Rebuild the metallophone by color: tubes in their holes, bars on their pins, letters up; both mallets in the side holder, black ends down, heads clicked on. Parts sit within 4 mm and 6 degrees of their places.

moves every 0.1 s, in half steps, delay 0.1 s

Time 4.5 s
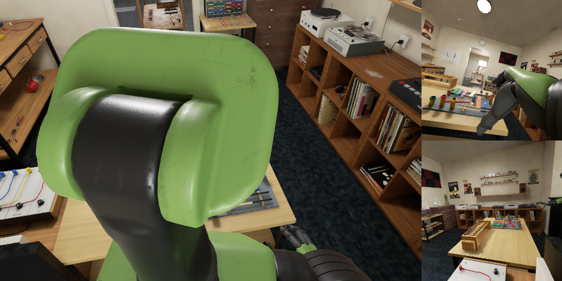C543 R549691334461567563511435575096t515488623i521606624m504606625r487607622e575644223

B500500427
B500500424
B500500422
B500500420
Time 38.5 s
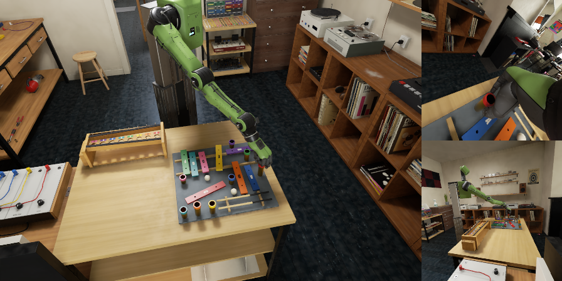C543 R550724451500600500569500428025t515519625i515574626m506544575r490540566e483648514

Rt500507500i500494500
Rt500506499i500494499
Rt500503499i500497499
Rt501518495i502482495m500500498r500500499
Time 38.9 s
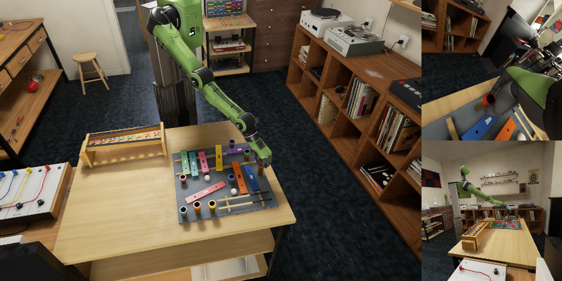C543 R550724451500600500569500428016t515525625i515569626m506544575r490540566e483648514

Rt503533487i505468487m500500497r500500497
Rt505542480i508459480m500500497
Ri507460480m500500497r500500497
R500492500m500500497r500500497
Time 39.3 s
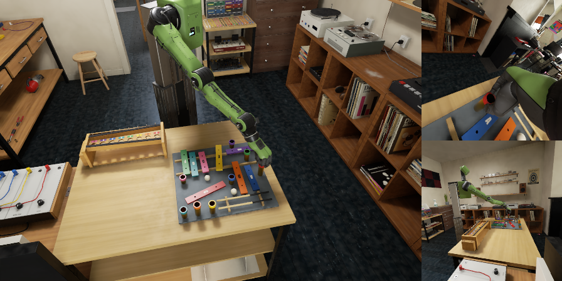C543 R550724451500600500569500428012t515528624i515568625m506544572r490540563e483648514

R500484500i508459479m500500497
R497472500500502500500m500500497r500500497
R492460504
R478460509500504500500t504539481m500500497r500501497
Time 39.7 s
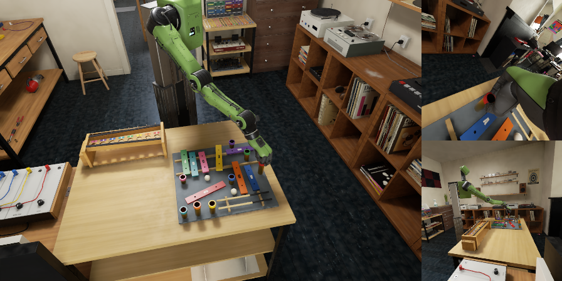C543 R550719450500600500569500427012t516529624i515568625m506544568r490540560e481651515

R461466516502506501500
R447468521503510500500m500500497r500501498
R440468527503510500500
R432468534502510501500m500501498r500501499
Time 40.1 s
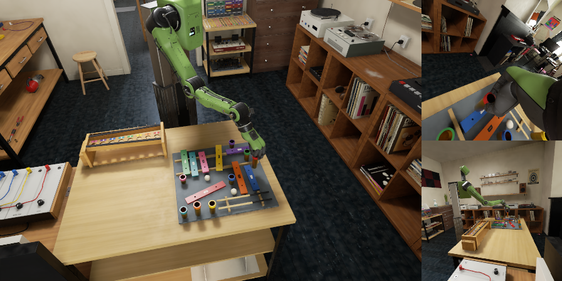C543 R541712454500600501564501424012t516529624i515568625m506544565r490541557e473663521

R429466539502510501500
R423462543500512500500
R420460547500512500500m500501499r499501499
R418460553500512500500
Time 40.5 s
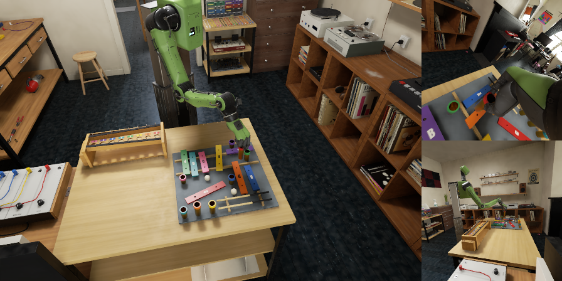C543 R525704463500600502558501419013t516529624i515568625m506545563r490542556e459673529

R417460555500512500500
R426462549500510500500
R439468542499508502500
R466482525
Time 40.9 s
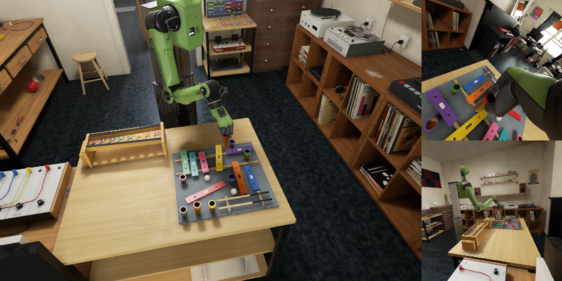C543 R508696474501600501551500414013t516529624i515568625m506545563r489543556e445680535

R491494508500502500500
hold
hold
R501498498502500501500
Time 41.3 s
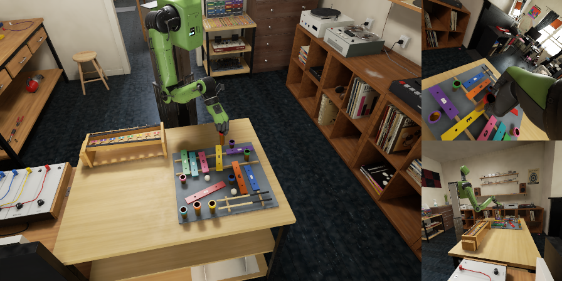C543 R505695476501600501550500413013t516529624i515568625m506545563r489543556e441681537

hold
B500500497
B500500487
B500500471
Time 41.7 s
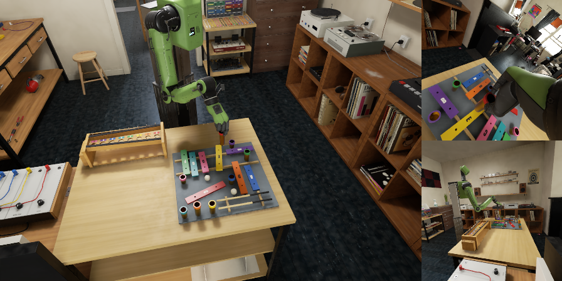C543 R504695476500600501549501413013t516529624i515568625m506545563r489543556e441681536

R497500500 B500500456
R496500499 B500500444
B500500436
B500500430
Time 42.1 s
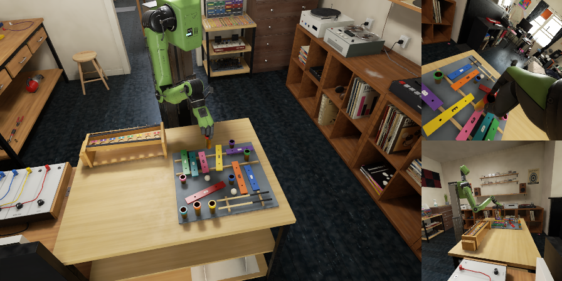C543 R485695469500600501537501407013t516529624i515568625m506545563r489543556e433681538

B500500427
R499498502 B500500427
B500500431
B500500437
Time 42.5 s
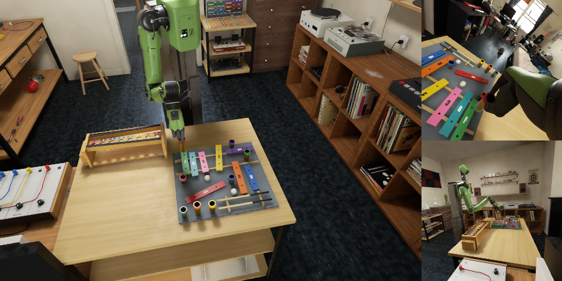C543 R455695465501600501516501401013t516529624i515568625m506545563r489543556e418681543

R500500500500500500500 B500500448
Rt503539482 B500500460
B500500474
R502500498 B500500489
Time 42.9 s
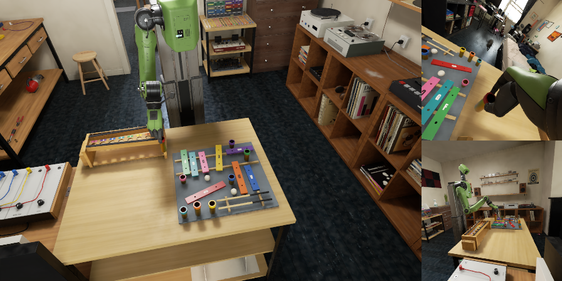C543 R434695466501600501501501400013t515529624i515568625m506545563r489543556e408681550

hold
R502498498
hold
hold
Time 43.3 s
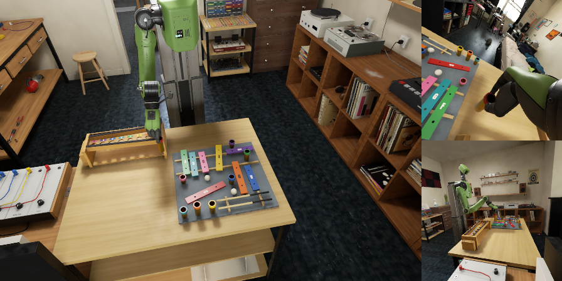C543 R433695466501600501500501400013t515529624i515568625m506545563r489543556e407681550

hold
R491490521500502500500
R482478544500506500500
R476470566502510500500
R472468577502510500500
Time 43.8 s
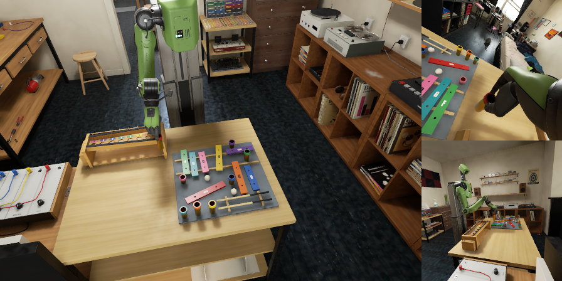C543 R431692470501600501498501400013t515529624i515568625m506545563r489543556e405681553

R470470583502510500500
R469478585504512500500
R469494585504510500500
R472512581502508500500
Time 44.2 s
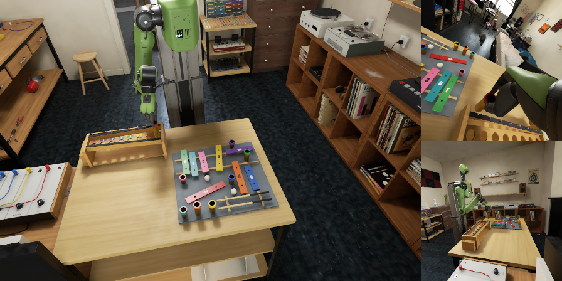C543 R425686488501600502490502401013t515529624i515568625m506545563r489543556e397682562

R481530558498500500500
R490546533494492499500
R496552514494490499500
R500550504498492500500
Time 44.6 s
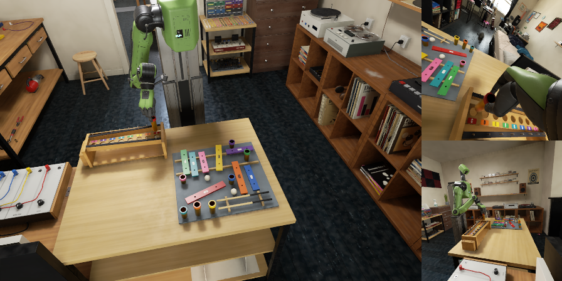C543 R420692500501600500490500401013t515529624i515568625m506545563r489543556e387681578

R502530500
R502510500500498500500
hold
hold
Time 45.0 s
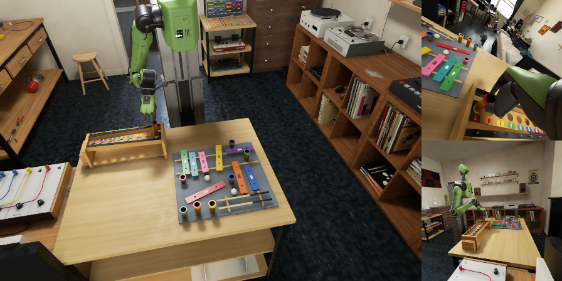C543 R420699501501600499493499400013t515529624i515568625m506545563r489543556e385680584

hold
hold
hold
R500498498
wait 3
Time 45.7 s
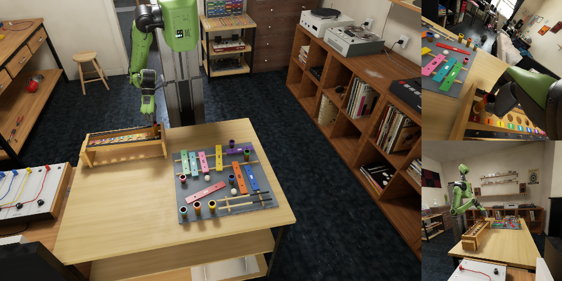C543 R420699501501600499493499400013t515529624i515568625m506545563r489543556e385680584

R500504500
R500508502
R500512502498498500500
R500514502
R500524502498496500500
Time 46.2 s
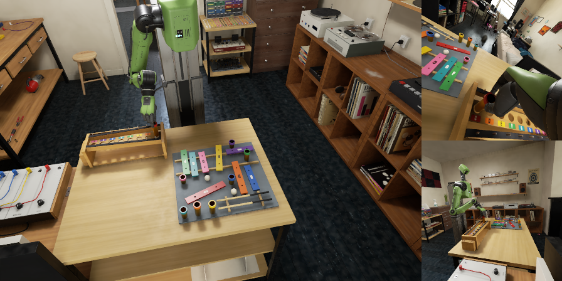C543 R420700501501600499494499400013t515529624i515568625m506545563r489543556e385680585

R500534502500496500500
R500538500500496500500
R502538500500496500500
R502538502500496500500
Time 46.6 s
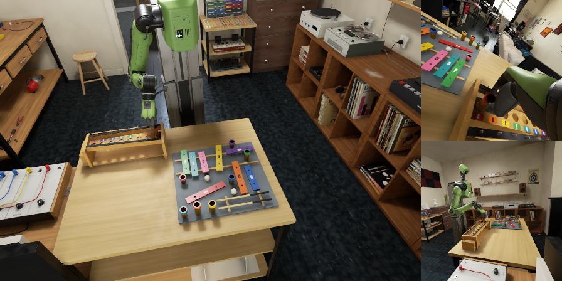C543 R420707501502600498497498400013t515529624i515568625m506545563r489543556e385680588

R500536502500496500500
R500536500500496500500
R500534500500496500500
R500520500
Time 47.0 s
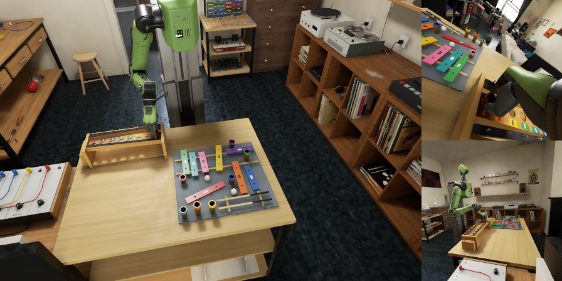C543 R420715501502600499500499400013t515529624i515568625m506545563r489543556e385679591

hold
hold
hold
Rt502521493i504477492
R500500500t499500500i500499500
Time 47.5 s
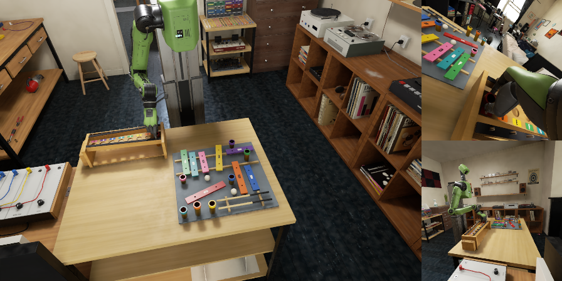C543 R420718501502600499501499400013t515529624i515568625m506545563r489543556e386679592

Rt500499500i500502500
Rt500498500i500503500
Rt500497500i500503500
Rt500491500i500506500m500499503r500499502
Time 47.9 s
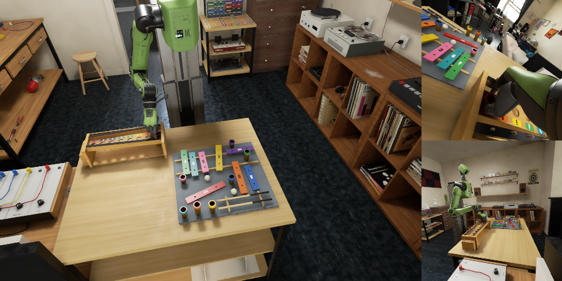C543 R420718501502600499501499400017t514526624i515571625m506545563r489543556e386679592

Rt501493500m500499506r501498506
Ri500502500r501498508
Rt500499500i500499500m500500506r501498506
Rm500500505r500499505
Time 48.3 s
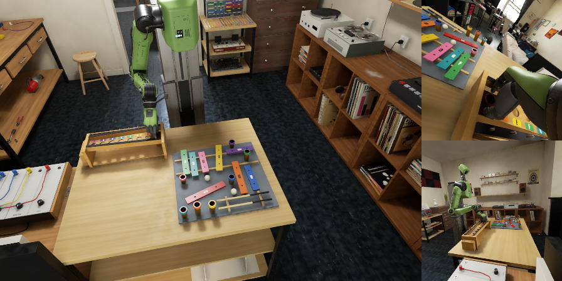C543 R420718501502600499501499400027t515519624i515576625m506544568r490541561e386679592

R500492500t500501500m500499505
R500476500500502500500
R500456496500504500500
R499440492498508500500m500500501
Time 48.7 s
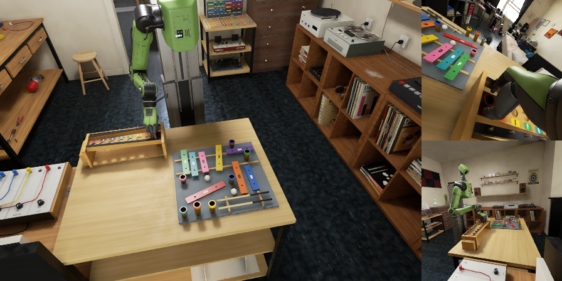C543 R420715501502600499500499400025t515519624i515575625m506543573r490540566e385679592

R491438473498512502500
R483448443498514504500
R474464418497516506500
R469480408499516506500
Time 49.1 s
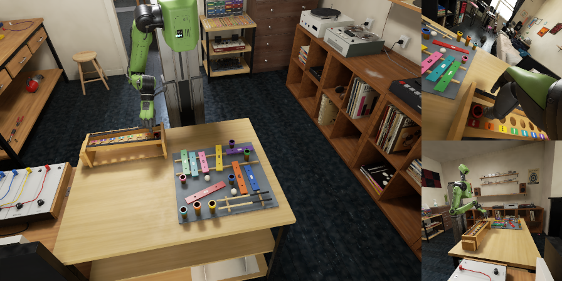C543 R418703495500600497493497400025t515519624i515575625m506543574r490540566e384680581

R465488407499516506500
R463488407499516506500
R459488408500518504500
R457486408500518504500
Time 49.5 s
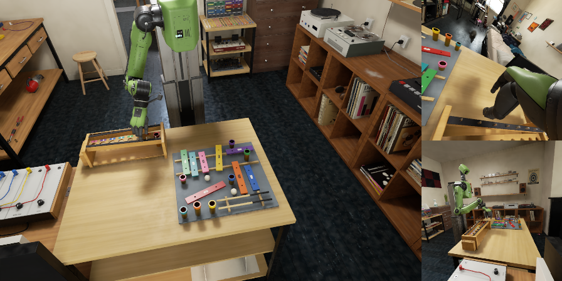C543 R411700475496600497481496402025t515519624i515575625m506543574r490540566e385679562

R457486408500516504500
R457484410500514502500
R454480414500516502500
R452478414500516500500
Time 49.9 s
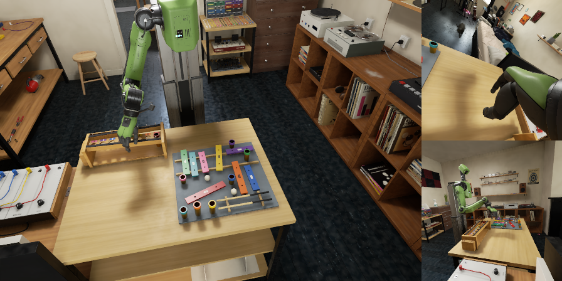C543 R402697455493600498469496405025t515519624i515575625m506543574r490540566e387674545

R450478415500514500500
R448476415500514500500
R449476423500514498500
R454478434500512498500
